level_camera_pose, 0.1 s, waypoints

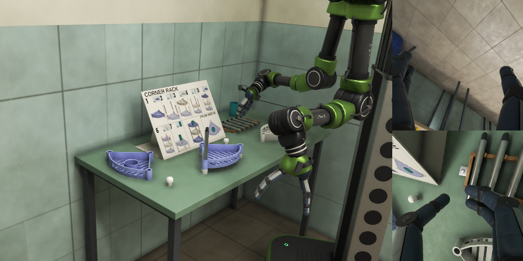R 249 554 1830, -48 87 -13, 39 34 85, 23, tips 0 -21 145, 12 19 147, -12 19 147. L 277 548 949, -27 94 -19, 96 25 -13, 126, tips 0 75 145, 12 -74 147, -12 -74 147. Base. Camera 660, 2 34 94, 100 -5 0
R562639708452587487539534585023t500500500i500500500m500500500 L569637487473594481596525487126t500500500i500500500m500500500 B500500500

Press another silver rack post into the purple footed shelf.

R573639737487599497562511578022i500499500
